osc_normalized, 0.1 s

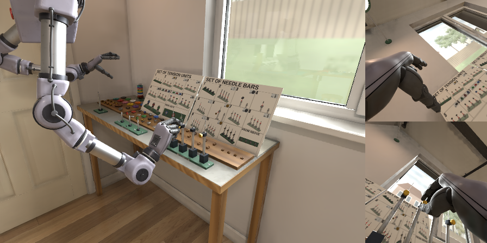R 354 -324 127, 97 23 0, 0 -1 100, 8, tips 15 35 124, 21 58 125, 5 58 125, -12 43 58, -28 40 52. L 289 257 299, 92 -14 -37, -34 20 -92, 96, tips 15 12 123, 26 -105 124, 5 -106 125, -16 -106 122, -40 -102 103. Base. Camera -29 -967 434, 50 79 -35, 85 -53 1

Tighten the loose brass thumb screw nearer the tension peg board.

[0.000, 0.003, 0.003, 0.305, 0.072, -0.011, 1.00, 0.000, 0.000, 0.000, 0.000, 0.000, 0.000, 0.000, 0.000, 0.000, 0.000, -0.006, 0.004, 0.000, 0.000, 0.000, 0.000, 0.000, 0.000, 0.000, 0.000, 0.000, -1.00, 0.000, 0.000, 0.000, 0.000, 0.000, 0.000, 0.000, 0.000, 0.000, 0.000, 0.000, 0.000, 0.000, 0.000, 0.000, 0.000, 0.000, 0.000]
